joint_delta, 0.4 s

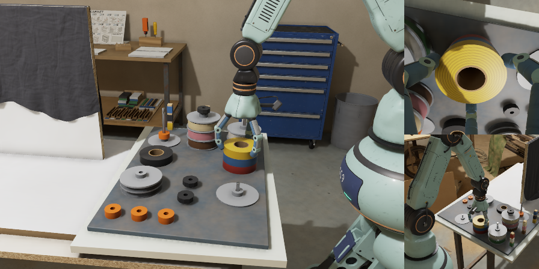R joints 8 22 128 3 25 -77, 363 -53 132, 0 1 -100, 40 92 0, 88, tips 0 -53 147, 45 25 146, -45 25 146. Torso joints 301. Base. Camera 411 840 554, 6 -91 -41, -100 -7 2

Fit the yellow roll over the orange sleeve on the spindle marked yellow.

R505444477495578501485t500512499i483491497m518490497
